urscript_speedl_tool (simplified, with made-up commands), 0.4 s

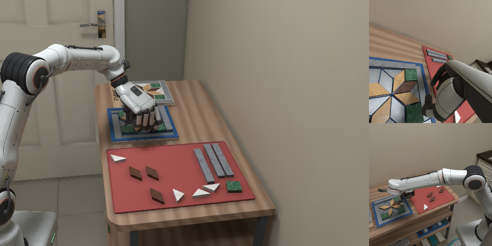R -108 843 1379, 0 100 0, 91 0 -42, 17, tips 25 39 155, 24 94 157, 9 62 104, -14 57 89, -31 56 80. Base. Camera 891, 3 50 86, 100 -6 0

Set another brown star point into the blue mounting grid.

speedl(in_tool([-0.188, 0.143, 0.001, 0.00, 0.00, -0.46]), a=5)
rq_move(223)
set_thumb([0.000, 0.000, 0.000])
set_index([0.000, 0.000, 0.000])
set_middle([0.000, 0.000, 0.000])
set_ring([0.000, -0.001, 0.007])
set_little([0.000, 0.000, 0.009])
set_base([0.000, 0.000, 0.000])
